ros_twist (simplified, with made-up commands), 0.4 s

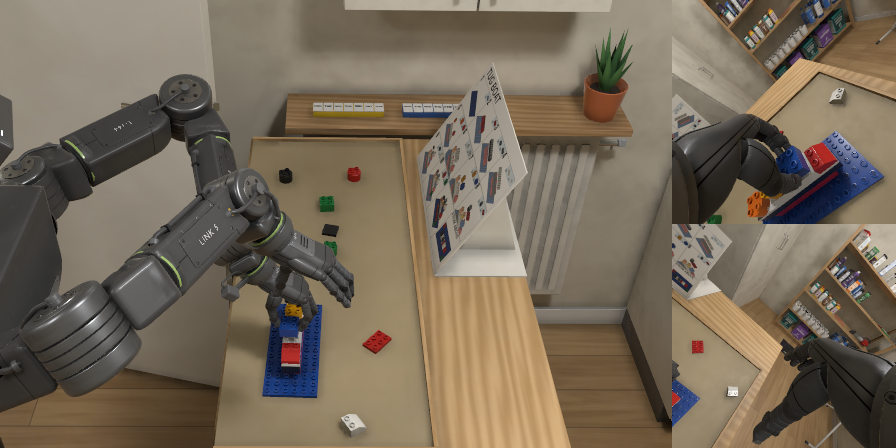R 537 -10 331, 0 0 -100, 100 0 0, 81, tips 13 -10 103, 18 89 104, 3 90 105, -11 90 102, -24 88 86. L 497 135 115, 0 0 -100, -100 2 0, 27, tips 11 -17 104, 20 -56 105, 5 -57 105, -9 -36 47, -18 -35 43. Base. Camera 563 -879 1172, 1 77 -64, 100 0 1

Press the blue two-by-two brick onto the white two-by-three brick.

right_twist: {linear: {x: 0.000, y: 0.000, z: 0.000}, angular: {x: 0.00, y: 0.00, z: 0.00}}
right_gripper: {position: 0.081}
right_thumb: {thumb_x: 0.000, thumb_y: 0.000, thumb_z: 0.000}
right_index: {index_x: 0.000, index_y: 0.000, index_z: 0.000}
right_middle: {middle_x: 0.000, middle_y: 0.000, middle_z: 0.000}
right_ring: {ring_x: 0.000, ring_y: 0.000, ring_z: 0.000}
right_little: {little_x: 0.000, little_y: 0.000, little_z: 0.000}
left_twist: {linear: {x: 0.003, y: 0.002, z: -0.003}, angular: {x: 0.00, y: 0.00, z: 0.00}}
left_gripper: {position: 0.012}
left_thumb: {thumb_x: 0.000, thumb_y: 0.000, thumb_z: 0.000}
left_index: {index_x: 0.000, index_y: 0.000, index_z: 0.000}
left_middle: {middle_x: 0.000, middle_y: 0.000, middle_z: 0.000}
left_ring: {ring_x: 0.000, ring_y: 0.000, ring_z: 0.000}
left_little: {little_x: 0.000, little_y: 0.000, little_z: 0.000}
cmd_vel: {linear: {x: 0.000, y: 0.000}, angular: {z: 0.000}}
